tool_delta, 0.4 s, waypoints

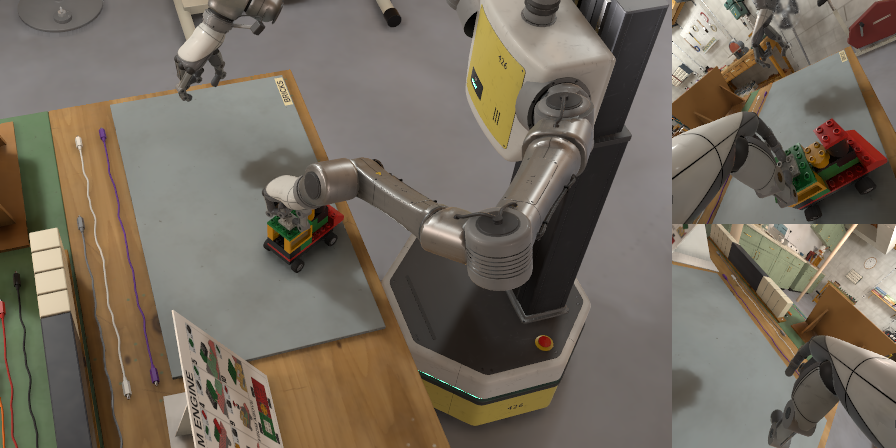R -235 1355 1517, 0 100 0, -74 0 -67, 34, tips 14 16 125, 16 86 126, 7 47 80, -11 44 71. L -37 1399 1198, -1 100 1, 76 1 -65, 7, tips 17 -34 121, 19 -65 122, 7 -49 68, -11 -47 61. Base. Camera 1518, 3 76 65, 100 -4 0

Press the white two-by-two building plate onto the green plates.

R499502501500500500501t500501499i499500501m500500500r500500499 L499500500499500500493t501491499i501506499m500500500r500500501 B500500500
